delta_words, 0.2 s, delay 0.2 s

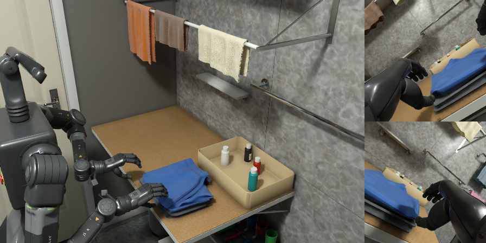R -104 904 1081, 63 67 40, 57 -75 35, 51, tips 15 14 124, 21 80 126, 4 80 125, -13 80 122, -28 82 109. L -218 903 1262, 69 67 28, -62 75 -25, 50, tips 15 -14 124, 21 -79 125, 4 -80 125, -13 -80 122, -27 -82 109. Base. Camera 1806, 0 46 89, 100 1 0

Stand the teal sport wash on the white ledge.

R left 7 up 25 near 4 tipnear 3 tipleft 5 open 1t500500500i500500500m500500499r500501500l500500500 L left 7 up 25 near 3 tipnear 2 tipleft 6 open 1t501501500i500499500m500500500r500500500l500500500 B500500500
